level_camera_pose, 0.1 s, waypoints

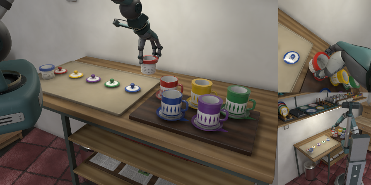R 37 296 927, -1 100 0, 69 0 73, 71, tips 16 4 124, 21 90 126, 4 91 126. Base. Camera 484, 0 44 90, 100 0 0
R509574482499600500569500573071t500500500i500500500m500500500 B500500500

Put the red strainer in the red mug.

R529575475500600500576500564057t501517500i500490500m500495500 B501500500
